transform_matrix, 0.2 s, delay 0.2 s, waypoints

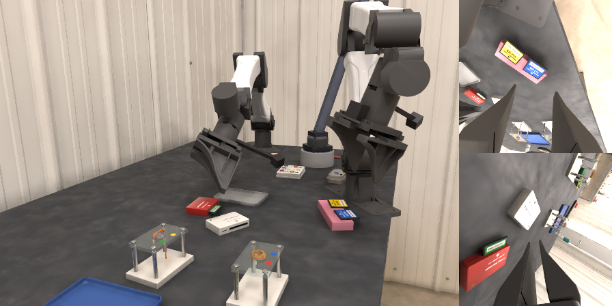R 379 300 64, 53 68 -51, -14 66 74, 12. L 140 428 106, 32 -12 -94, -13 98 -17, 55. Camera 568 998 303, -27 -94 -23, -96 28 -2
right matrix: -0.836 -0.145 0.528 0.379 0.315 0.661 0.681 0.300 -0.448 0.736 -0.507 0.064; gripper: 0.012
left matrix: -0.938 -0.128 0.321 0.140 -0.175 0.977 -0.122 0.428 -0.297 -0.171 -0.939 0.106; gripper: 0.055

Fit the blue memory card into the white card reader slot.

right matrix: -0.837 -0.146 0.527 0.379 0.314 0.661 0.682 0.300 -0.448 0.736 -0.507 0.064
left matrix: -0.891 0.177 0.419 0.124 0.158 0.984 -0.080 0.431 -0.427 -0.005 -0.904 0.101
